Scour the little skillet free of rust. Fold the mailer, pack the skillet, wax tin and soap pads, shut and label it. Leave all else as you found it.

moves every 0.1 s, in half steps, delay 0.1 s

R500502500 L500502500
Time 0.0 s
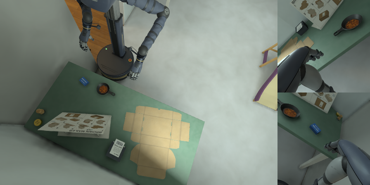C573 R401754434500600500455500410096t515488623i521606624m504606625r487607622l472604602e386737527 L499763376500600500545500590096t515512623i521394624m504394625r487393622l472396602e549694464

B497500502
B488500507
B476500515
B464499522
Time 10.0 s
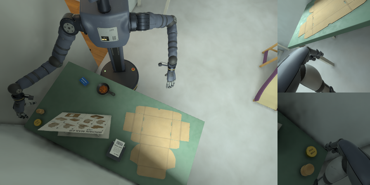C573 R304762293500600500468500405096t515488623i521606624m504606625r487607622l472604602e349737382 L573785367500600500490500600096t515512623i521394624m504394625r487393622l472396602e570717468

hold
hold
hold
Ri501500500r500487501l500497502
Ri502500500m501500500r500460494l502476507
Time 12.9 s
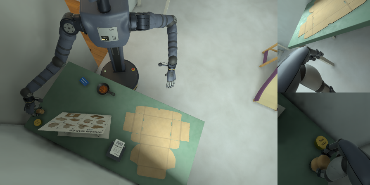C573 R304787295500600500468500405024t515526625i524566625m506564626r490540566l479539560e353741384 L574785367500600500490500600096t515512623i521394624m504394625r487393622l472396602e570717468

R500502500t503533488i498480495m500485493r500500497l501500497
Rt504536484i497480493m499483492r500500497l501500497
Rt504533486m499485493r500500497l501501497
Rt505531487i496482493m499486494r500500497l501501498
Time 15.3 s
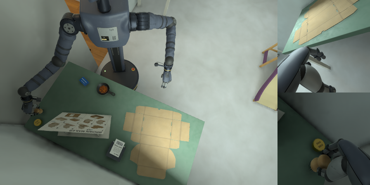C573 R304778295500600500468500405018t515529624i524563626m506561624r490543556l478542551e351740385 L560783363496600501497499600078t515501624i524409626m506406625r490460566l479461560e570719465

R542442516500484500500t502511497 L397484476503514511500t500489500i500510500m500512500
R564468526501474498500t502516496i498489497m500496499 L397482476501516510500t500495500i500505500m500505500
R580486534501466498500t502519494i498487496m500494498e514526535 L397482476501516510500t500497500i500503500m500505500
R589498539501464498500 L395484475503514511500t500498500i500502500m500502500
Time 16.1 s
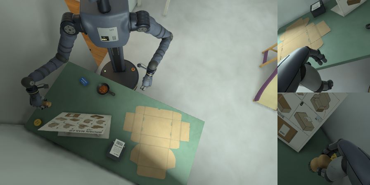C573 R331763306499600500506500400018t515529624i524563625m506561624r490543556l478542551e354747398 L514775353483598506519497598049t515486624i524422625m506421625r490460566l479461560e565737444

R592500538501464498500t502514496i498489496 L397482476501514510500i500499500
R592500538501462498500t502512497i498490497m500497499e516514527 L397482476503514511500r500500501
R592498538499462497500t502511497i498491497m500498499 L398484474503514511500
R593498537501462498500 L395484475501514510500
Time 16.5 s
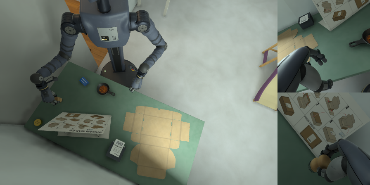C573 R351763315499600500532500405018t515528624i524563626m506560624r490543556l478542551e357751405 L492770347477597510529497596048t515485624i524422625m507422625r490460566l479461559e555747428

R593500539501462498500 L395482475501514510500
R592498538501464498500i498490497 L397482476502514508500
R592500538501464498500t503513497m500497499e515508510 L397484476502514508500
R593500537501462498500i498489497 L404492476501514510500
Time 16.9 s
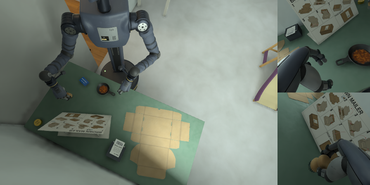C573 R371761324499600500557501418018t515528624i524563626m506561624r490543556l478542551e359752410 L469766342472595514539498592048t515485624i524422625m507422625r490460566l479461559e540754413

R592498538501462498500 L417504479501512510500
R592498538501464498500 L442538487500508507500
R592498538501464498500t502512497e517508496 L471574494
R592496538498464499500e518508490 L494568499
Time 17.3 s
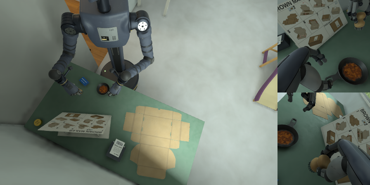C573 R390761332499600500577501437018t516528624i524563626m506560624r490543556l478542551e362754411 L450768337468593518548500588048t515485624i524422625m507422625r490460566l479461559e528755404

R592496538498464499500t501511498i498490497m500498500e508502486 L502532501
R592498538501464498500e489494479 L503508499500500500500
R590498537501464498500i498491497m500499500
R585502537501464498500t502509498
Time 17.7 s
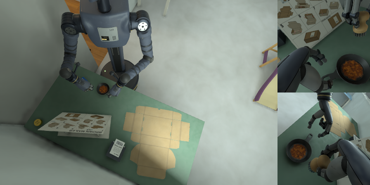C573 R411760341499600500592501460019t516528624i524563626m506560625r490543556l478542551e363754409 L449776337467593518548500588048t515485624i524422625m507422625r490460566l479461559e528756407

R582506535501466498500t502508498i499493498m500500499 L502502501
R562534525501476498500t502507498
R532568513500488500500t501506498m500501500
R510562506t501508498m500499500r500500501
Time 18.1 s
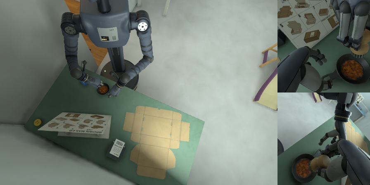C573 R427762348499600500599501483019t516528624i524563626m506561625r490543556l478542551e367755405 L450776337467593518548500588048t515485624i524422625m507422625r490460566l479461559e528756407

R499528502t501511497i499491497m500498499
Rt502514497i498490497m500496499
Rr500500499
hold
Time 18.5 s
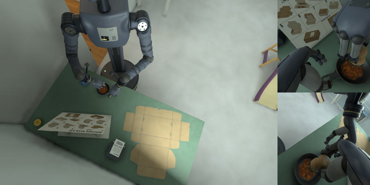C573 R428770348500600500599500484019t515528624i524563626m506561624r490543557l478542551e367756409 L449776337467593518548500588048t515485624i524422625m507422625r490460566l479461559e528756407

R500502500
Rt502511497m500498499
Rt502508498i499492498m500499500 L500504500
Rt502506499i499493498m499500500
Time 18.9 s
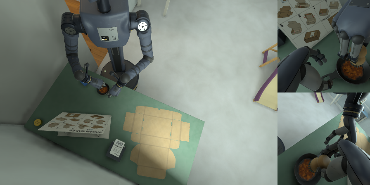C573 R429770348500600500599500484019t516528624i523563626m507561625r490543556l478542551e367756409 L450776337467593518548500588048t515485624i524422625m507422625r490460566l479461559e528756407

Rr500500501
Rt501506499i499494498l501500501
hold
R500508500m501500500 L498510499t500495500i500505500m500505500
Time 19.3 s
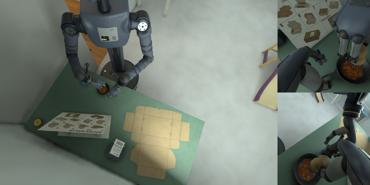C573 R429770348500600500599500484020t516527624i524563626m506561625r490543557l478542551e367756409 L450777337467593518548500588048t515485624i524422625m507422625r490460566l479461559e528756407

R499528497t501508498i499493498e506502509 L499534497500498500500
R499546494e507504516 L499554497i500505500m500505500
R499548494m500499500e503502514 L501558498500498500500t500496500i500505500m500505500
R500544496t501509498i499492498r500500499e501500513 L501552498t500496500i500505500m500505500
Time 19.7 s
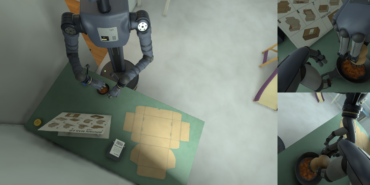C573 R428775348499600500599501484020t516528624i524563626m506561625r490543557l479542552e368756411 L449783337467593518547500588039t515480624i524426625m507427625r490460566l479461559e528757409

R501540498m500498499e503500511 L499546497t500496500i500505500m500505500
R500532500l500500499 L500538500t500496500i500505500m500505500
R500520500t502509498 Lt500496500i500505500m500505500
R500512500m500499500 L500506500t499495500i500505500m500505500
